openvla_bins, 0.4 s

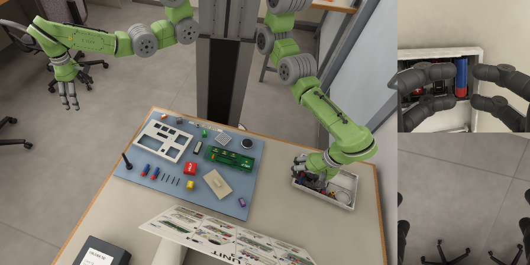R -467 -154 911, 1 60 80, -8 80 -60, 126, tips 18 -74 147, 18 74 147, -18 74 147, -18 -74 147. L 365 159 819, -19 52 83, -86 -50 12, 14, tips 18 15 131, 18 -15 131, -18 -15 131, -18 15 131. Base. Camera 1579, 0 -60 -80

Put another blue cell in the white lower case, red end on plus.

128 128 128 128 128 128 255 128 128 128 128 128 128 128 128 128 128 128 128 132 128 127 121 187 179 0 128 124 128 128 133 127 128 134 127 128 122 127 128 128 128
